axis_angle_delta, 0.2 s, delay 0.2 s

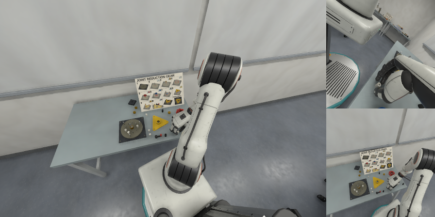R 315 -179 25, 0 5 -100, 9 99 5, 19, tips 21 46 177, 34 87 178, 9 87 178, -14 57 94, -31 55 84. Camera 9 119 804, 56 -30 -77, -47 -88 0

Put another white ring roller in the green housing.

position: 0.0 0.0 0.0; gripper: 0.6; thumb: 0.0 0.8 0.0; index: 0.0 -0.8 0.0; middle: 0.0 -0.7 0.0; ring: 0.0 0.0 0.0; little: 0.0 0.0 0.0
